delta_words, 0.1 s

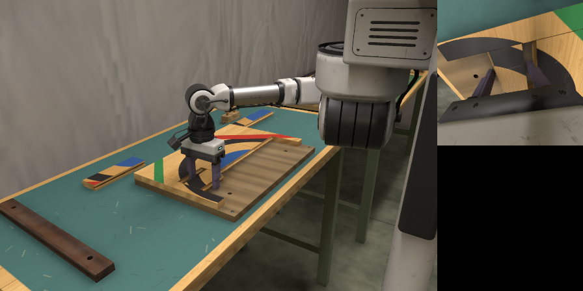R -53 454 842, 0 100 1, -81 -1 59, 69. Base. Camera 488, -1 39 92, 100 3 0

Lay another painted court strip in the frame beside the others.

R right 1 up 1 away 1 tipaway 1 tipleft 1 B500500500
